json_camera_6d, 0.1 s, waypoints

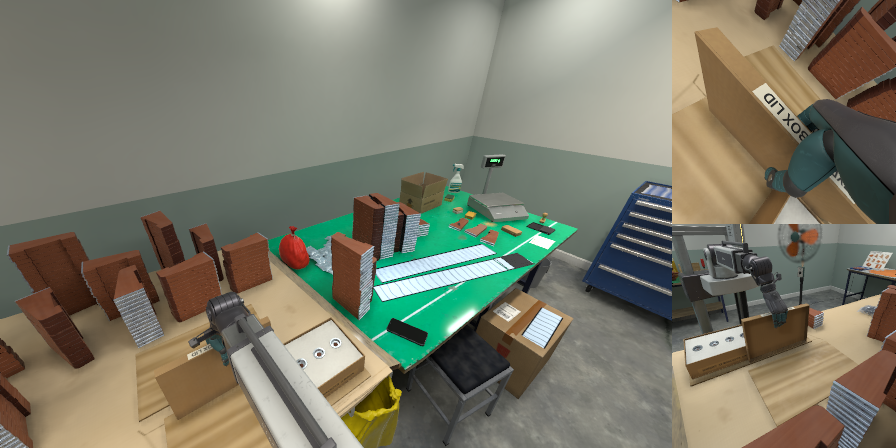R -345 400 800, 15 95 28, -73 -8 68, 36, tips 15 19 122, 21 68 123, 4 70 123, -13 70 119, -28 81 106. Base. Camera 904, 0 -88 -48
{"arm": {"position": [-0.345, 0.400, 0.800], "rotation": [-0.667, 0.304, -0.680, -0.730, -0.083, 0.678], "gripper": 0.036, "thumb": [0.015, 0.019, 0.122], "index": [0.021, 0.068, 0.123], "middle": [0.004, 0.070, 0.123], "ring": [-0.013, 0.070, 0.119], "little": [-0.028, 0.081, 0.106]}, "base": [0.000, 0.000, 0.000]}

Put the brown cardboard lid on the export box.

{"arm": {"position": [-0.345, 0.400, 0.800], "rotation": [-0.677, 0.300, -0.672, -0.721, -0.089, 0.687], "gripper": 0.024, "thumb": [0.015, 0.025, 0.122], "index": [0.021, 0.063, 0.123], "middle": [0.004, 0.064, 0.123], "ring": [-0.013, 0.063, 0.119], "little": [-0.028, 0.075, 0.107]}, "base": [0.000, 0.000, 0.000]}
